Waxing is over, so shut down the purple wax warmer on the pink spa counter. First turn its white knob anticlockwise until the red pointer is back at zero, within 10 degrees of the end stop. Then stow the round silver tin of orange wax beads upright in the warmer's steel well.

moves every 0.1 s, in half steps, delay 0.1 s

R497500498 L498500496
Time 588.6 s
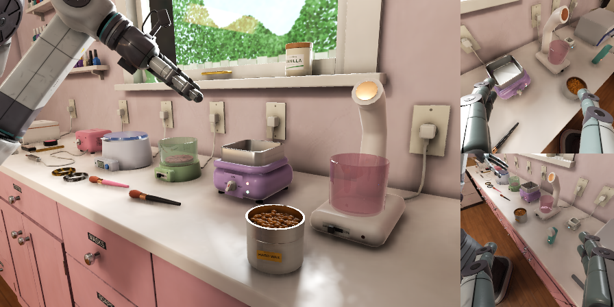C513 R561493273484556581597496522126t500425646i512574647m488574647e509506161 L482504394574566515517503401126t500575645i512426647m488426647e381537360

R498500496 L497498498e493484519
Le474468519
Le462456519
Le461452518
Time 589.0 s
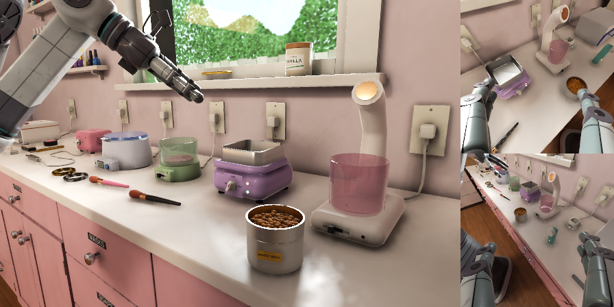C513 R561493273484556581597496522126t500425646i512574647m488574647e509506161 L482504394574566514517503401126t500575645i512426647m488426647e378534360

Le462450519
Lt500499500i500501500m500501500e466450521
L498510503504500498500t500493500i500507500m500507500e478468510
L500524512508500498500t500488500i500512500m500512500
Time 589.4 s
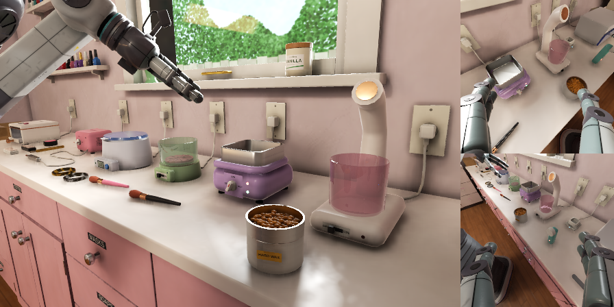C513 R561493273484556581597496522126t500425646i512574647m488574647e509506161 L482504395574566515517503401126t500575646i512427647m488427647e368525360

L500538519513498498500t500488500i500512500m500512500
L501546522515496498500t500490500i500511500m500511500
L502554520519496495500t500493500i500511500m500511500
L504564521522496495500t500495500i500511500m500511500
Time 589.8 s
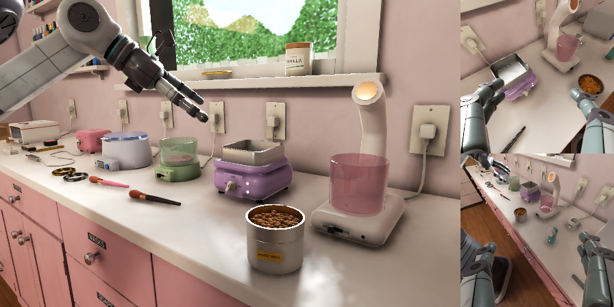C513 R561493273484556581597496522126t500425646i512574647m488574647e509506161 L483513399574563522519512403102t500561646i512441647m488441647e365526353

L504568516524494496500t500495500i500511500m500511500
L501566510524494496500t500494500i500511500m500511500
L498566503524492496500t500493500i500511500m500511500
L497564501524492496500t500492500i500511500m500511500
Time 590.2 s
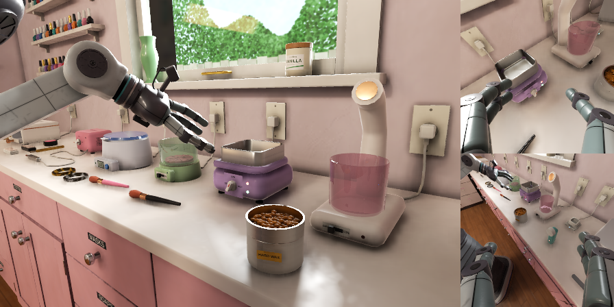C513 R561493273484556581597496522126t500425646i512574647m488574647e509506161 L485527403575555536523528407083t500554646i512454647m488454647e364529337

L497562498525492497500t500491500i500512500m500512500
L494562499525492497500t500491500i500511500m500511500
L494562499524492496500t500491500i500505500m500505500
L497562498524492496500t500491500i500505500m500505500
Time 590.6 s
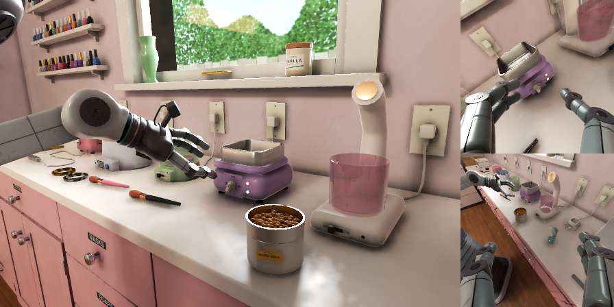C513 R561493273484556581597496522126t500425646i512574647m488574647e509506161 L484540404574546550530544415060t500544646i512467647m488467647e363529321

L502556501521494496500t500490500
L504550505518494497500t500497499i500505499m500505499
L509540508514496497500t500499500i500501500m500501500
L513526510508498498500t500496500
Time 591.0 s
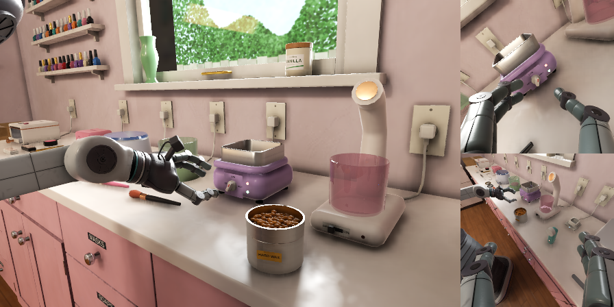C513 R561493273484556581597496522126t500425646i512574647m488574647e509506161 L486551406572536559535555424048t500536646i512471647m488471647e365529313

L507512507t500490498i500505499m500505499
L502504501t500499500i500499500m500499500
Lt500499500i500499500m500499500
hold
Lt500499500
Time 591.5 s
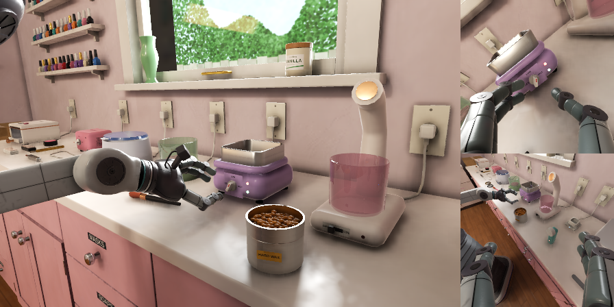C513 R561493273484556581597496522126t500425646i512574647m488574647e509506161 L488554407572534561536557426044t500532645i512471647m488471647e367532313

hold
L495500497
L493502496
L493502496
hold
L495500497
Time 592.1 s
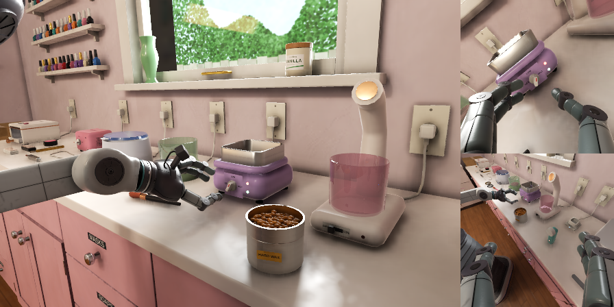C513 R561493273484556581597496522126t500425646i512574647m488574647e509506161 L487554407572534561536557426044t500531645i512470647m488470647e367532313

hold
L500500500t500497500i500503500m500503500
L511506509498498496500t500495500i500505500m500505500
L524510519494496494500
L531512526494496494500t500495500i500505500m500505500
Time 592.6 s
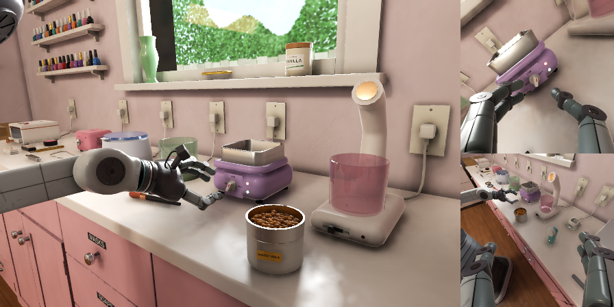C513 R561493273484556581597496522126t500425646i512574647m488574647e509506161 L488554408572534561537556426040t500529645i512472647m488472647e368533313

L529512525495496497500t500495500i500505500m500505500
L524510519497498498500t500495500i500505500m500505500
L516508512t500495500i500505500m500505500
L506504506t500495500i500505500m500505500
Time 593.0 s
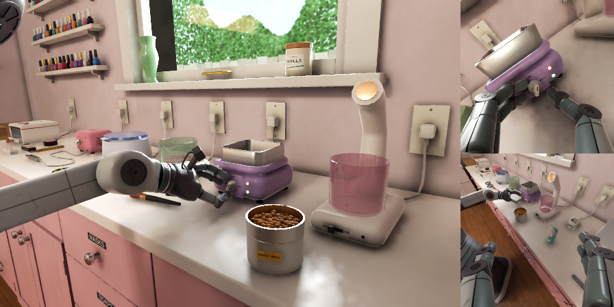C513 R561493273484556581597496522126t500425646i512574647m488574647e509506161 L495557414572534561540552424028t500523645i512478647m488478647e376541317

Lt500495500i500505500m500505500
L497500498t500495500i500504500m500505500
Lt500495500i500505500m500505500
Lt500495500i500505500m500505500
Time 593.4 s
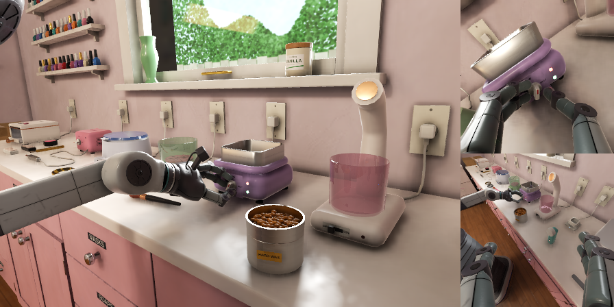C513 R561493273484556581597496522126t500425646i512574647m488574647e509506161 L496557415572534561540552424017t500517645i512483647m488483647e378542318

Lt500495500i500505500m500500499
Lt500495500i500499500m500500499
Lt500499499i500502499m500502499
Lt500496498i500505498m500506499
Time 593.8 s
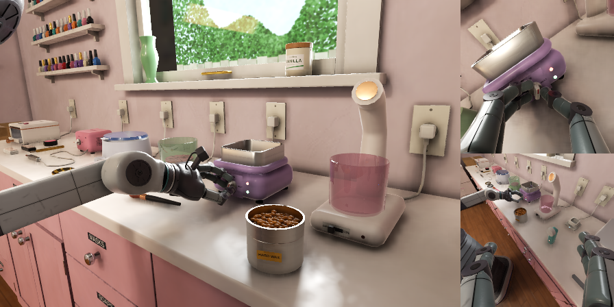C513 R561493273484556581597496522126t500425646i512574647m488574647e509506161 L496557415572534561540552424011t500513646i512486647m488484646e378542318

L497500498498498499500t500493496i500508497m500509498
L498500496489496491500t500493497m500508498
L498502496479490480500
L497502498467484470500m500508497
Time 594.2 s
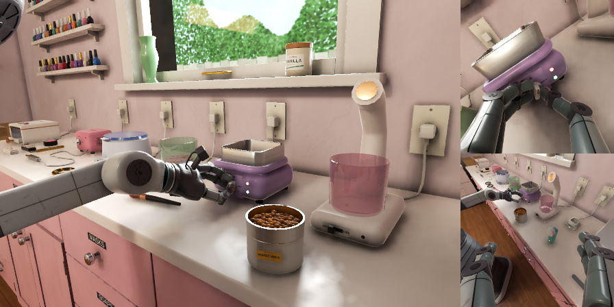C513 R561493273484556581597496522126t500425646i512574647m488574647e509506161 L496557415571534561543548423009t500512645i512486647m488485647e379543317

L497502498456480464500t500492497i500508497m500509497e544528494
L497502498454480460500t500491496i500509497e536524503
L497502498452478459500m500509497e530520509
L497502498454478460500e523516516
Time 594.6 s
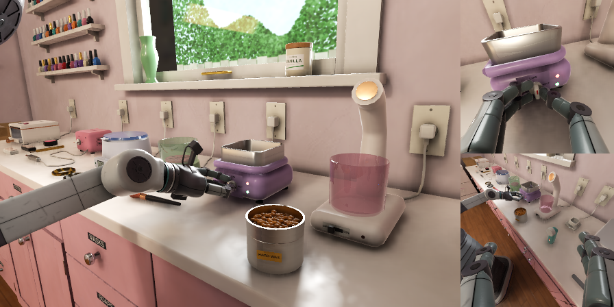C513 R561493273484556581597496522126t500425646i512574647m488574647e509506161 L496557415572534561561512422007t500511645i512486647m488487647e383545312

L496502500454478460500t500492497i500511496e515512521
L496502500454480460500e513512524
L497502498454480460500e519514519
L497502498452478459500e525518513
